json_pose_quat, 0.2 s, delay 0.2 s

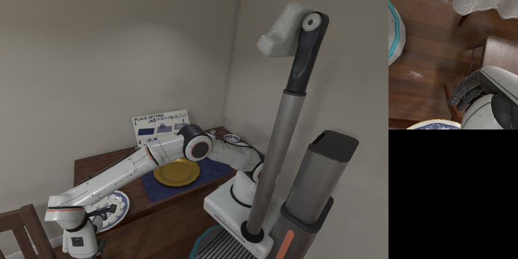R 355 591 58, 62 -44 -65, -49 43 -76, 66, tips 21 23 177, 30 110 178, 6 110 178, -18 111 173, -39 113 155. Base. Camera -213 643 770, 65 -61 -46, -67 -74 4
{"arm": {"position": [0.355, 0.591, 0.058], "rotation": [0.201, -0.391, 0.820, -0.366], "gripper": 0.066, "thumb": [0.021, 0.023, 0.177], "index": [0.030, 0.110, 0.178], "middle": [0.006, 0.110, 0.178], "ring": [-0.018, 0.111, 0.173], "little": [-0.039, 0.113, 0.155]}, "base": [0.000, 0.000, 0.000]}

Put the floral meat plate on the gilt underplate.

{"arm": {"position": [0.343, 0.591, 0.024], "rotation": [0.335, -0.507, 0.666, -0.432], "thumb": [0.022, 0.022, 0.177], "little": [-0.039, 0.114, 0.155]}}
